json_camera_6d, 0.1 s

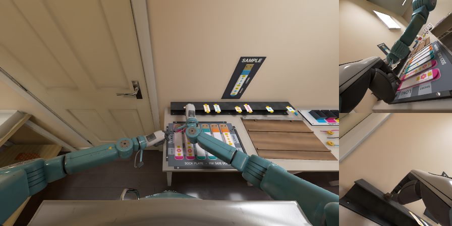R 112 -30 728, 0 -17 99, 12 -98 -17, 0, tips 15 42 124, 16 53 126, 6 44 67. L -10 145 610, 51 30 81, -70 69 19, 0, tips 21 -44 80, 17 -48 125, 6 -44 75. Base. Head 0 50. Camera 626, 0 -64 -77
{"right": {"position": [0.112, -0.030, 0.728], "rotation": [-0.993, -0.118, -0.023, 0.120, -0.978, -0.169], "gripper": 0.000, "thumb": [0.015, 0.042, 0.124], "index": [0.016, 0.053, 0.126], "middle": [0.006, 0.044, 0.067]}, "left": {"position": [-0.010, 0.145, 0.610], "rotation": [0.501, 0.662, -0.558, -0.700, 0.689, 0.188], "gripper": 0.000, "thumb": [0.021, -0.044, 0.080], "index": [0.017, -0.048, 0.125], "middle": [0.006, -0.044, 0.075]}, "base": [0.000, 0.000, 0.000], "head": [0.001, 0.872]}

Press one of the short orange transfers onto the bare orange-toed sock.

{"right": {"position": [0.112, -0.046, 0.716], "rotation": [-0.993, -0.118, -0.023, 0.120, -0.979, -0.167], "gripper": 0.000, "thumb": [0.015, 0.047, 0.123], "index": [0.017, 0.046, 0.124], "middle": [0.006, 0.045, 0.067]}, "left": {"position": [-0.010, 0.145, 0.610], "rotation": [0.501, 0.662, -0.558, -0.700, 0.689, 0.188], "gripper": 0.000, "thumb": [0.021, -0.044, 0.080], "index": [0.017, -0.048, 0.125], "middle": [0.006, -0.044, 0.074]}, "base": [0.000, 0.000, 0.000], "head": [0.000, 0.871]}
